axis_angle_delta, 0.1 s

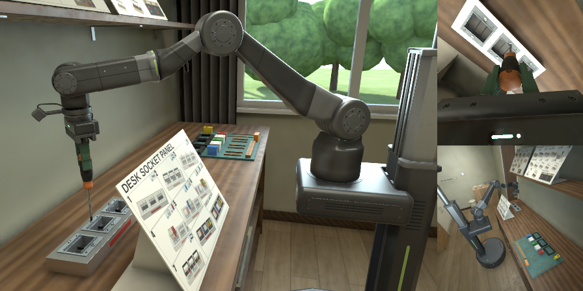R 732 267 221, 0 0 -100, 75 -66 0, 31. Base. Camera 216 979 541, 20 -93 -32, -98 -21 0

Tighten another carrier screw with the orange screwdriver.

position: 0.1 0.0 0.1; rotation: -0.89 -0.11 -0.45 0.3; gripper: 2.1
base: 0.0 0.0 0.0
